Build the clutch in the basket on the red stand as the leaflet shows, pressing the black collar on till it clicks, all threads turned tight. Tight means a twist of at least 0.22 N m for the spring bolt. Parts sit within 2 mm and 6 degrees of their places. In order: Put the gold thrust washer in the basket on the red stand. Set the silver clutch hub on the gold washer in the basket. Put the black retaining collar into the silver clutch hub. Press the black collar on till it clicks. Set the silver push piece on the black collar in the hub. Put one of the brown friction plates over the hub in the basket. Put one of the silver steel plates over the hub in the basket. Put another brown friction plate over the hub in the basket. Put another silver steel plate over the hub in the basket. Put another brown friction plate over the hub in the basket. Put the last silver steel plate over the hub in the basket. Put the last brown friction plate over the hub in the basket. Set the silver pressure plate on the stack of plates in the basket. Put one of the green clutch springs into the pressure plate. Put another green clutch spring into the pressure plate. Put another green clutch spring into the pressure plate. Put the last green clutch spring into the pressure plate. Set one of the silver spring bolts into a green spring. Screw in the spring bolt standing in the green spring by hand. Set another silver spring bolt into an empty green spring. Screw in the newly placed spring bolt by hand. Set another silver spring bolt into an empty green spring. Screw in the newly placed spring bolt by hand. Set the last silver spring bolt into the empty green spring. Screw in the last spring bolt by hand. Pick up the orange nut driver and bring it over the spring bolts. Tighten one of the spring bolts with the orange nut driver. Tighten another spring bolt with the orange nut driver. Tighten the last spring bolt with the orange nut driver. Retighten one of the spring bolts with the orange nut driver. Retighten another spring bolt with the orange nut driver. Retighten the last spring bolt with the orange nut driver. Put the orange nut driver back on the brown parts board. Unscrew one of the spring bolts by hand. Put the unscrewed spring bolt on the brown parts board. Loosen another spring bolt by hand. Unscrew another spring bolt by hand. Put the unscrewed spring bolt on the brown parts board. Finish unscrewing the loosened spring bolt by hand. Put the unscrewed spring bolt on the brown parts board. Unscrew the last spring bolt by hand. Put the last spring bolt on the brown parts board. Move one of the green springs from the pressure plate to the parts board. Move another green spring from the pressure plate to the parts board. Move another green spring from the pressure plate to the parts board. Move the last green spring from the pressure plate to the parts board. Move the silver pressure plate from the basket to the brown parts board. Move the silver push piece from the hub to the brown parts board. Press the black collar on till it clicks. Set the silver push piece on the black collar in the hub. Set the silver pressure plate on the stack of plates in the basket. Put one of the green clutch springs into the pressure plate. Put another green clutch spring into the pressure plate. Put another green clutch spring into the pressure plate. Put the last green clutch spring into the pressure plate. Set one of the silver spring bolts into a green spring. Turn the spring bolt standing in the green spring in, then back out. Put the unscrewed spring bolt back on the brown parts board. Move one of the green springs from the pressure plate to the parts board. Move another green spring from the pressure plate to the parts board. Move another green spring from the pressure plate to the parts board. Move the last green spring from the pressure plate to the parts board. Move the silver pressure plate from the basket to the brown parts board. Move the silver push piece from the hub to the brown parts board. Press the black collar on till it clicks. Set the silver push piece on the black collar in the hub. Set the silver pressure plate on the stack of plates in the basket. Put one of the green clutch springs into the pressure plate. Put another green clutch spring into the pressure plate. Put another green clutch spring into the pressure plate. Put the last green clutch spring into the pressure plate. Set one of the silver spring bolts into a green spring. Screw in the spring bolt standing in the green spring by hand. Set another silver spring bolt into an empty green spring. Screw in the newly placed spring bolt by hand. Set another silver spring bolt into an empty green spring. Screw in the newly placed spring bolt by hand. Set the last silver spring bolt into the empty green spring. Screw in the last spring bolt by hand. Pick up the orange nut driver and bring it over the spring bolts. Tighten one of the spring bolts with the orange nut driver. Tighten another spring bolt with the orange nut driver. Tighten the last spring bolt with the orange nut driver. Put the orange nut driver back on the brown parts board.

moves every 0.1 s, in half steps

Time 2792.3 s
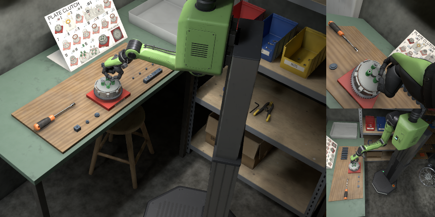C543 R457832659500600500410500544000t514536607i522554609m506543571r490541563e551789637

Rt499509497
Rt500509496
Rt497500499i503500499
Rt496498499i504503499
hold
